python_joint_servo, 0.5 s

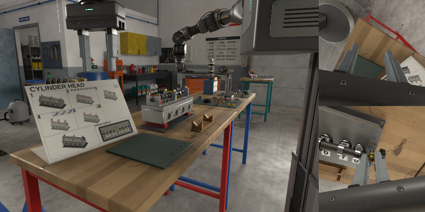R joints 102 67 -127 62 -68 16 -108, 458 -683 211, 1 0 -100, 27 -96 0, 12. L joints 119 40 -118 124 -71 14 -97, 447 280 335, 0 1 -100, 100 5 0, 48. Torso joints 933. Base. Camera 196 679 343, 27 -94 -21, -96 -28 0
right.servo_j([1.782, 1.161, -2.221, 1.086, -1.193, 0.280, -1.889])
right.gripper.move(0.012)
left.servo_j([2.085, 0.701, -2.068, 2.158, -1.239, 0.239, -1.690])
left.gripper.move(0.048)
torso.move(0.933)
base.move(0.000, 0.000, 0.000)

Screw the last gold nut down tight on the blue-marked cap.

right.servo_j([1.752, 1.152, -2.218, 1.073, -1.168, 0.287, -1.885])
right.gripper.move(0.000)
